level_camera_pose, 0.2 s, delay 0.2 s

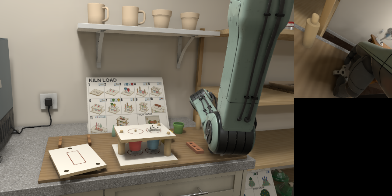R 334 415 917, 0 100 0, 100 0 4, 28, tips 22 24 129, 22 89 130, 8 52 89, -14 49 79. Base. Camera 426, 1 20 98, 100 -4 0
R584604479500600500600500504028t500500500i500500500m500500500r500500500 B500500500

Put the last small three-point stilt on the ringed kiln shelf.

R584604479500600500600500504020t500505500i500495500
